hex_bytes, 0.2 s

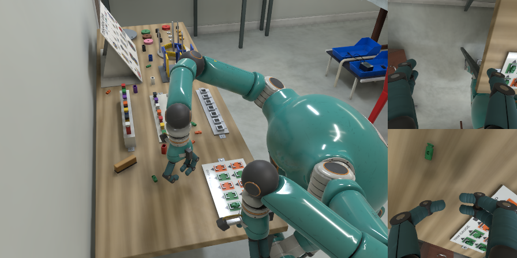R -44 793 777, 0 100 0, 68 0 73, 22, tips 0 -20 129, 12 19 131, -12 19 131. L 128 726 474, 1 100 0, -20 0 98, 126, tips 0 75 145, 12 -74 147, -12 -74 147. Base. Camera 1640, 0 61 79, 100 0 0

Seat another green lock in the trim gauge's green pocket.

A3A6F28847FF7FDAB3D1D800800800800800800800800800800800800800800800000800800800800800800800800800800800800
